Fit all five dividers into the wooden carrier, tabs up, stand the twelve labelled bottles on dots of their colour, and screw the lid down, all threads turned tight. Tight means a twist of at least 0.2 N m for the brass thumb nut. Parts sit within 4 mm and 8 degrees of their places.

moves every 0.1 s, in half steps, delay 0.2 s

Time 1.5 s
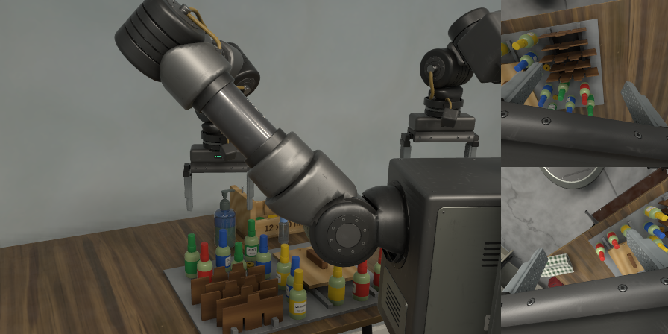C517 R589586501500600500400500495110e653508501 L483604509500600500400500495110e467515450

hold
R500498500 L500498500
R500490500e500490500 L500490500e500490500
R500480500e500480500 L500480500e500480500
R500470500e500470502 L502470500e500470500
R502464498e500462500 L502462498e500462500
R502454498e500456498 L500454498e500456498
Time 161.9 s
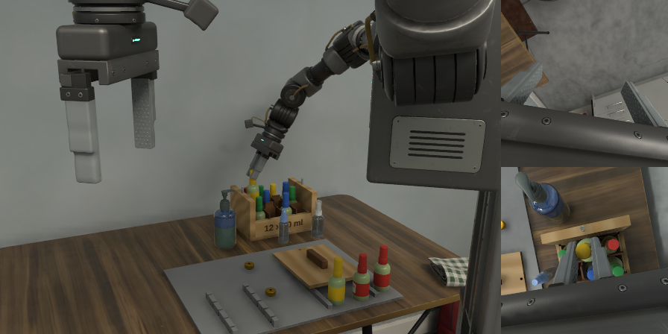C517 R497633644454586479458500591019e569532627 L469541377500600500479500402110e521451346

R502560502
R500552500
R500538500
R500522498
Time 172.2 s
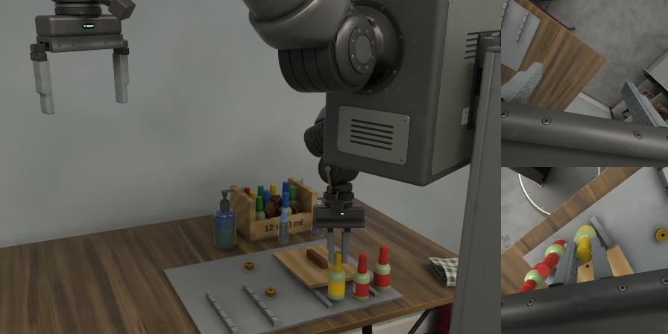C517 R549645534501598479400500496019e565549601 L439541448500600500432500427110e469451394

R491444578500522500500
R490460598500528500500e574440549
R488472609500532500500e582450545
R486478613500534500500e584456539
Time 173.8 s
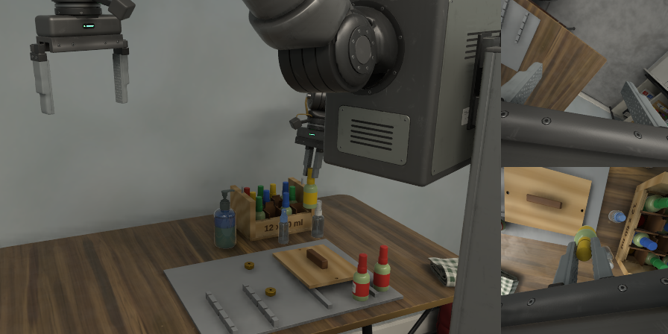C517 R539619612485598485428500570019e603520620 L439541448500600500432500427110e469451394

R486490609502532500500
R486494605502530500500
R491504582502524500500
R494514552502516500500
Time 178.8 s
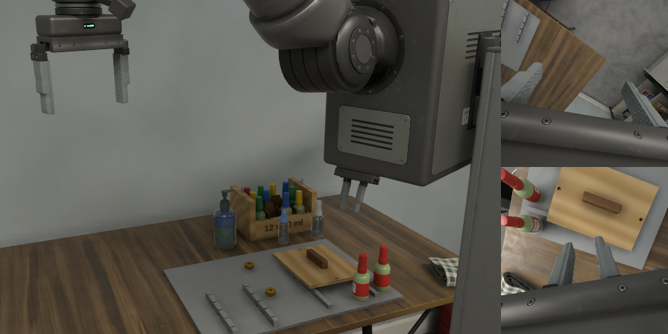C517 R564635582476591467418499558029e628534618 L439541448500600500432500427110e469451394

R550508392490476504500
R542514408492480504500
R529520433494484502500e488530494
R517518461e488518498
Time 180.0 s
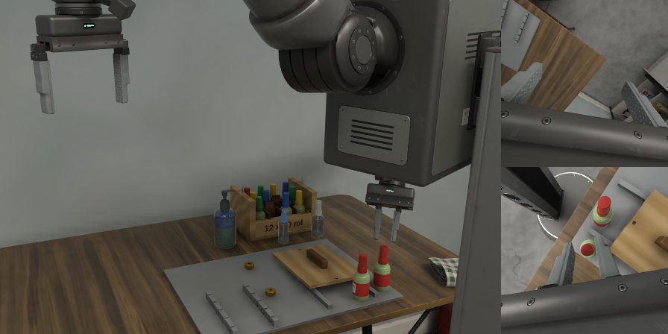C517 R579641550482587453406500535029e629544616 L439541448500600500432500427110e469451394

R500524500
hold
R502500500
hold
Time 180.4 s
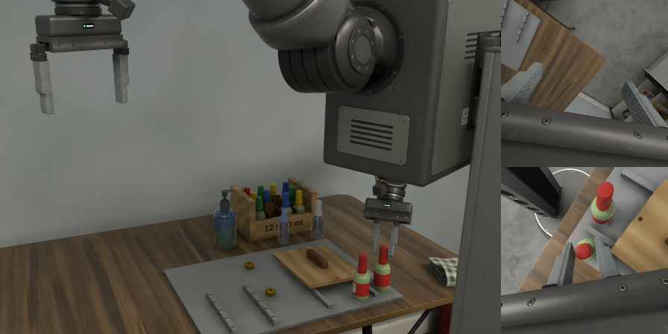C517 R578650550483587453406500535029e627550614 L439541448500600500432500427110e469451394

R500500500
R500500500500500500486
hold
hold
hold
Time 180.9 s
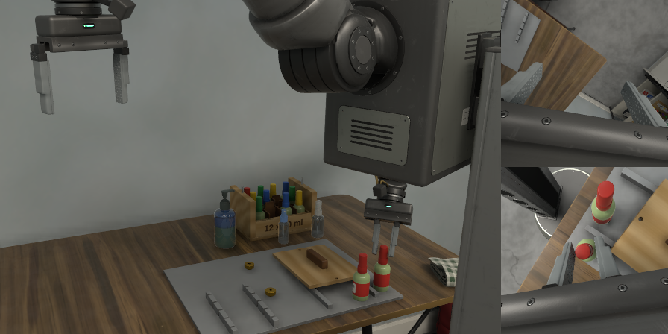C517 R578650550483587453406500535029e627550614 L439541448500600500432500427110e469451394

R500500500
hold
R500490500500500500494
R500472500
R498448502
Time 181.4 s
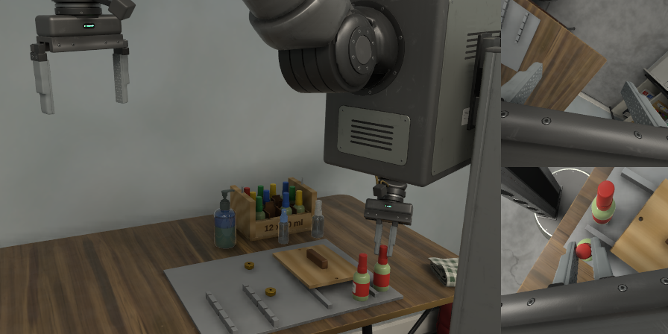C517 R579650550483587453406500535019e627550614 L439541448500600500432500427110e469451394

R498426502500502500500
R489420518498510500500e520442511
R472428545498520500500e524442509
R457444570500530500500e526450505
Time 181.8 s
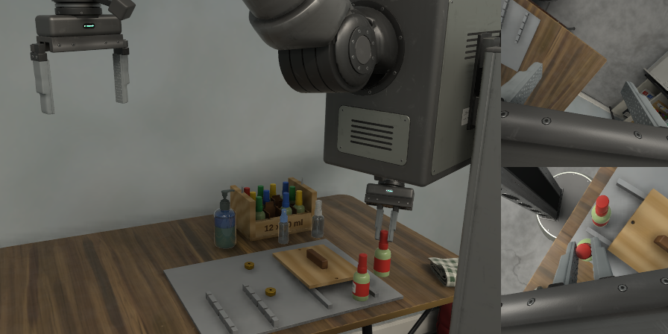C517 R578638550482587454407500536019e630544616 L439541448500600500432500427110e469451394

R447462584500536500500
R445476590500538500500
R446484592500540500500
R446486592500540500500
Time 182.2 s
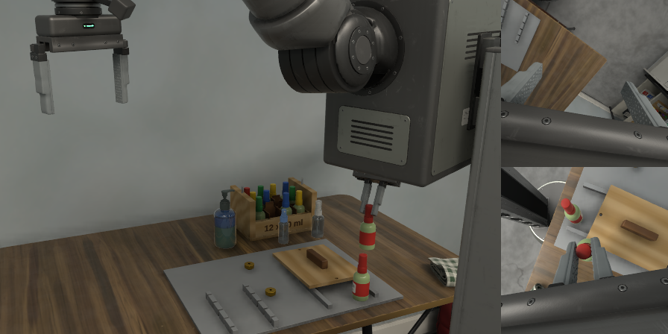C517 R569628565472587458417500555019e635534617 L439541448500600500432500427110e469451394

R446486592500540500500
R446484594502540500500e490484504
R448486592502540500500
R446486594502540500500
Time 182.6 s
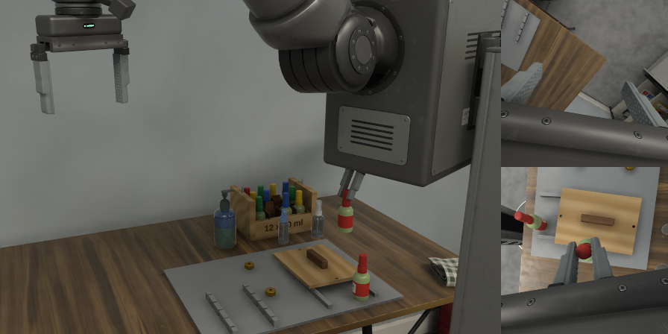C517 R558625584462587467436501577019e636531617 L439541448500600500432500427110e469451394

R446486592500540500500
R446484594500540500500
R448484594502540500500
R450486594502540500500
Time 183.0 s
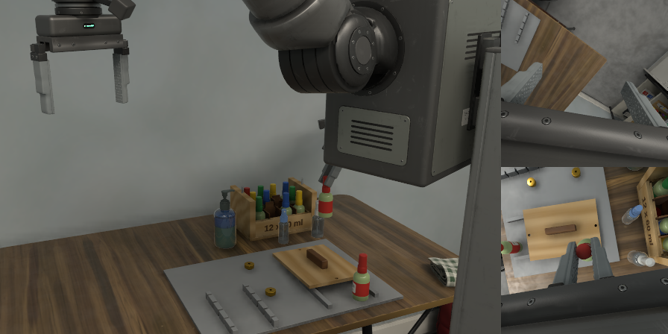C517 R547622603455587480460501592019e632529618 L439541448500600500432500427110e469452394

R450486592502540500500e464492505
R450486592500540500500e456494506
R450484594502540500500e454498504
R450486594502540500500e446500504
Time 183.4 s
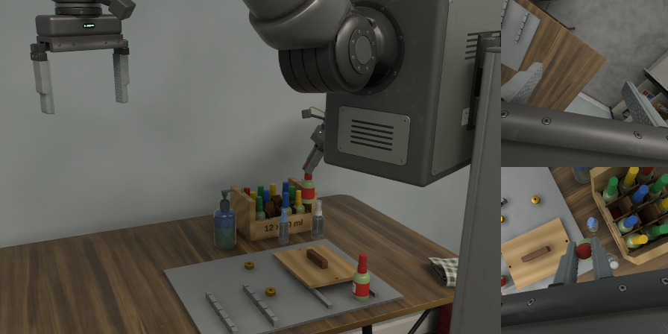C517 R536619623451587494488500599019e626529619 L439541448500600500432500427110e469451394

R450486594502540500500
R451490590500538500500
R453494586500536500500
R465506569502530500500
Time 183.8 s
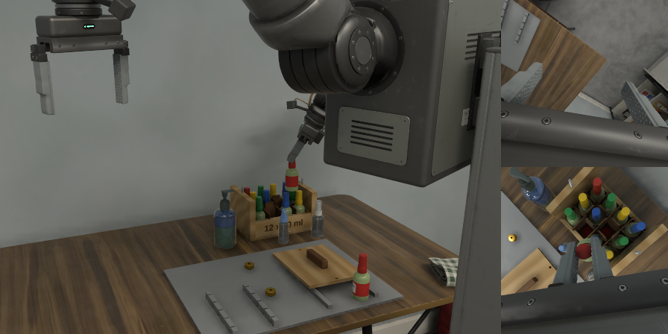C517 R525616642451587508516500599019e614528620 L439541448500600500432500427110e469452394

R478516545502520500500
R489518522502510500500
hold
hold
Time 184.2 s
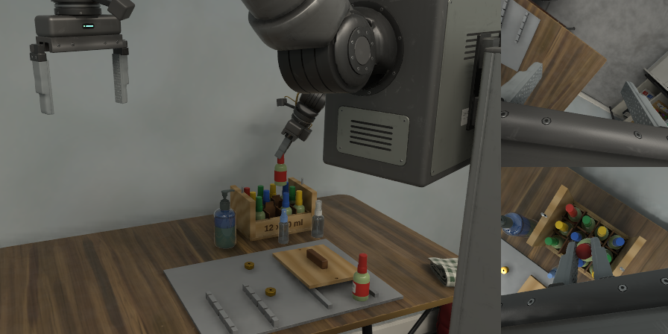C517 R519618655453587516534501594019e603531619 L439541448500600500432500427110e469452394

R502500498
hold
R500504498
R500520498
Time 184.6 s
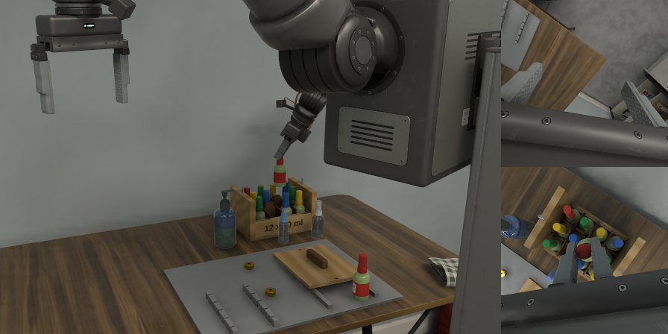C517 R518619655453587517535500594019e602532619 L439541448500600500432500427110e469452394

R502538498
R502548498
R502544500
R502538500
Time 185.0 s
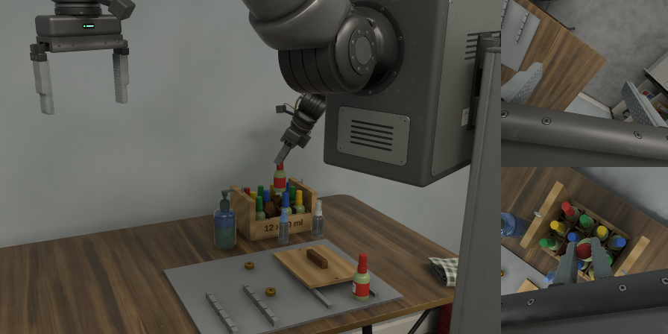C517 R518624655453587517535500594019e601534618 L439541448500600500432500427110e469452394

R500532500
R500532500
R500538500
R502550500
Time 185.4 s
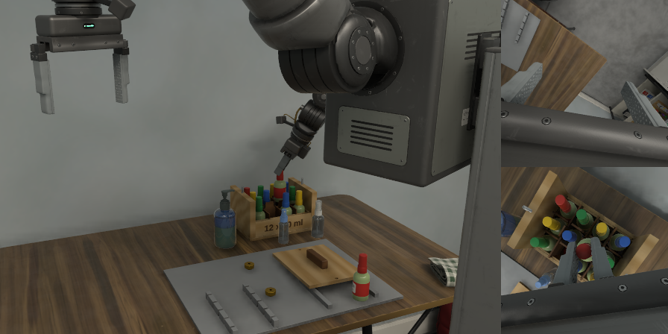C517 R518632655453587517535500594019e599539617 L439541448500600500432500427110e469452394

R500558500
R500560500502502500500
R500552498
R502536498
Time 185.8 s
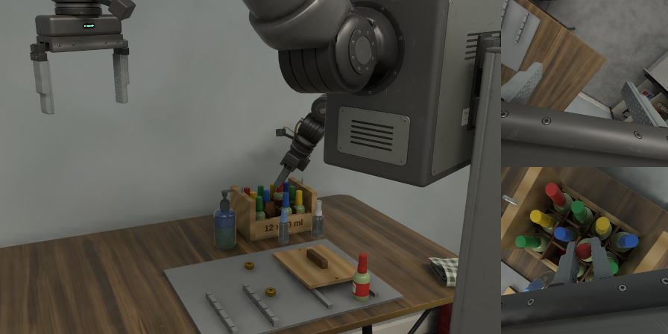C517 R519643655453587517535500594019e595546615 L439541448500600500432500427110e469452394

R500522500
hold
R500502500
hold
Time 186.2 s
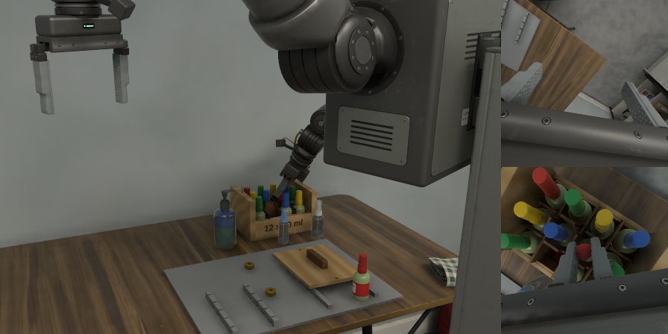C517 R519649655454587518535499594019e592552612 L439541448500600500432500427110e469452394

hold
R500504500498500500510
hold
R500502500
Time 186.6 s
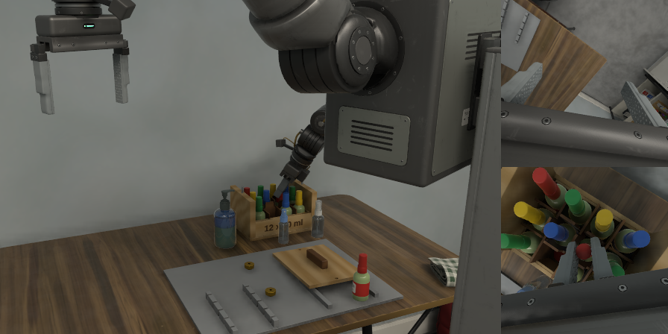C517 R519649655453587518535499594019e592552612 L439541448500600500432500427110e469452394

hold
R500486500
R500466500
R502444494502496500500
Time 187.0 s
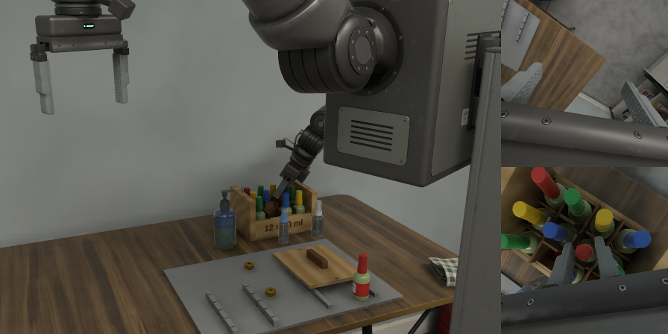C517 R519650655453587518535500594029e592553611 L439541448500600500432500427110e469452394

R507430484500492500500
R513436463500482500500
R520454441500472500500
R527476423500464500500e549464514
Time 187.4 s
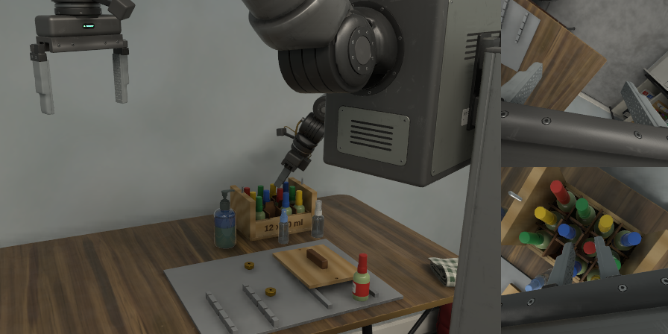C517 R519638653453587516532499595029e597546615 L439541448500600500432500427110e469452394

R531490417498460500500e540474510
R529498415498460500500e536484507
R529504415498460500500
R531502415498458500500
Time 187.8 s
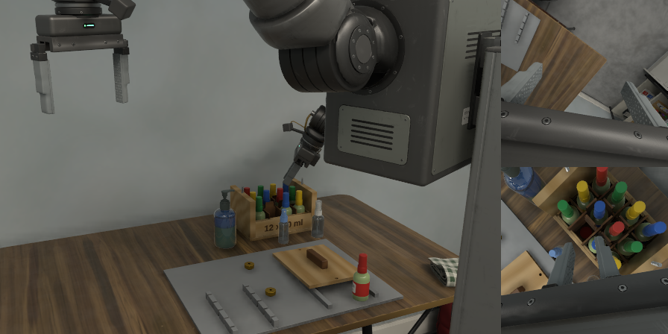C517 R525633637450587504507499600029e608538618 L439541448500600500432500427110e469451394

R531502417500460500500
R531502415500460500500
R531502415498460500500
R531502415498460500500
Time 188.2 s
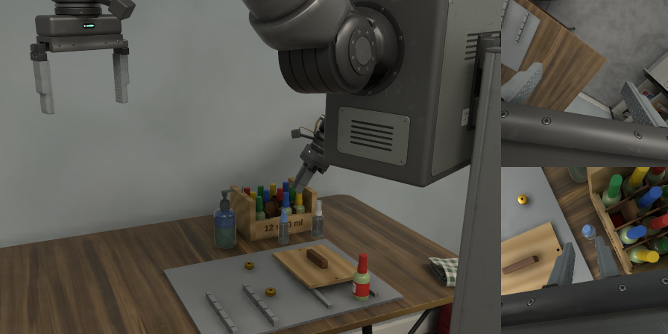C517 R531634620451587490478499598029e614536619 L439541448500600500432500427110e469452394

R533502417498460500500
R533502417500460500500
R533502417500458500500
R533502415500458500500
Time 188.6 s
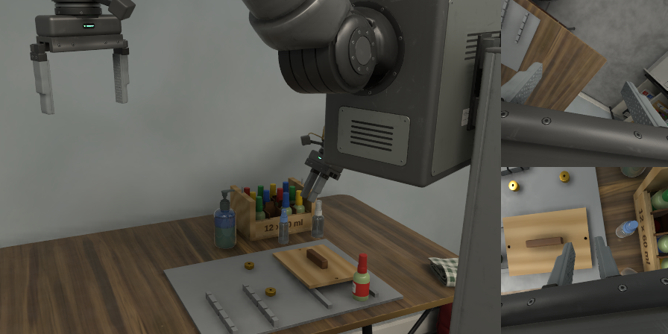C517 R538634603456587476452499587029e617535619 L439541448500600500432500427110e469452395

R531502417498460500500e486496501
R533502417498460498500
R533502419500460498500
R535504419500460500500
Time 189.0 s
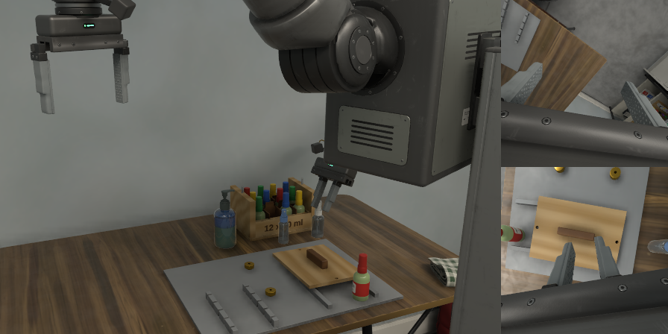C517 R544635585465587464428499570029e617535619 L439541448500600500432500427110e469451395

R535502417498460500500
R537502417498460500500
R535502419500460500500
R533502419500460500500e454508496
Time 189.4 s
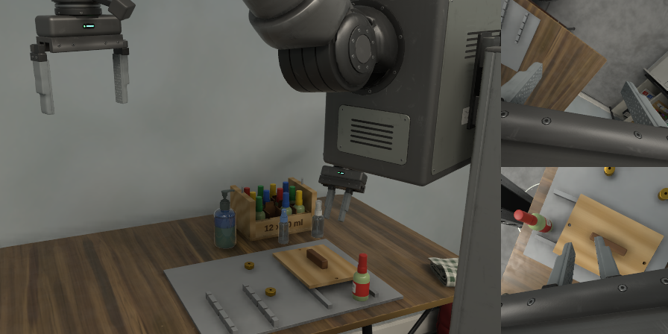C517 R552635568477587456411500546029e613536619 L439541448500600500432500427110e469451395

R533502421500462498500e446508494
R535504421500462498500e454520492
R535508423500462500500e457536486
R529514433498466500500e461538485
